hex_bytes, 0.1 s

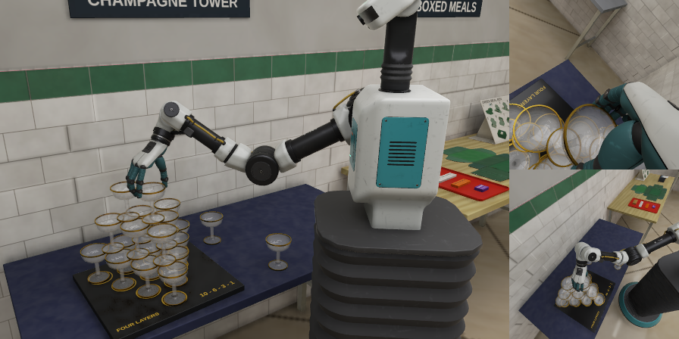R -304 480 1198, 1 100 0, -66 1 -75, 79, tips 15 1 125, 21 95 126, 3 95 125, -12 92 122, -28 94 108. Base. Camera 825, 0 33 94, 100 0 0

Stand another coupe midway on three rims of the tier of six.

80480182B8068077F25527F87C6806804817800800800800800800800800800800800800800
